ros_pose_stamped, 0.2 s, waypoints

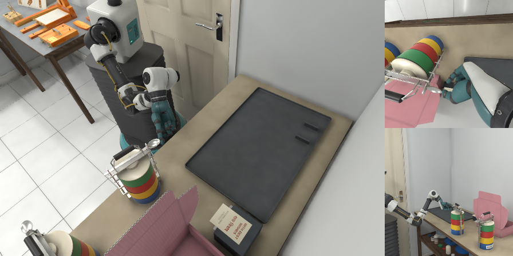R 551 -494 996, 57 -81 -12, -5 11 -99, 10, tips 15 29 124, 15 64 125, 7 43 74, -10 40 66, -21 40 60. Base. Camera 916 -859 1649, -34 53 -77, 89 44 -9
pose: {position: {x: 0.5505, y: -0.4941, z: 0.9958}, orientation: {x: -0.217, y: 0.716, z: -0.631, w: 0.206}}
gripper: {position: 0.0096}
thumb: {thumb_x: 0.0151, thumb_y: 0.0293, thumb_z: 0.1242}
index: {index_x: 0.0152, index_y: 0.0644, index_z: 0.1254}
middle: {middle_x: 0.0066, middle_y: 0.0434, middle_z: 0.0740}
ring: {ring_x: -0.0096, ring_y: 0.0405, ring_z: 0.0656}
little: {little_x: -0.0209, little_y: 0.0396, little_z: 0.0596}
base: {forward: 0.0000, left: 0.0000, turn_left: 0.000}

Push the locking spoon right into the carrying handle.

pose: {position: {x: 0.5582, y: -0.4525, z: 1.0089}, orientation: {x: -0.216, y: 0.716, z: -0.631, w: 0.206}}
gripper: {position: 0.0187}
thumb: {thumb_x: 0.0152, thumb_y: 0.0233, thumb_z: 0.1242}
index: {index_x: 0.0152, index_y: 0.0704, index_z: 0.1254}
middle: {middle_x: 0.0066, middle_y: 0.0435, middle_z: 0.0738}
ring: {ring_x: -0.0097, ring_y: 0.0406, ring_z: 0.0651}
little: {little_x: -0.0206, little_y: 0.0396, little_z: 0.0596}
base: {forward: 0.0001, left: 0.0000, turn_left: 0.000}
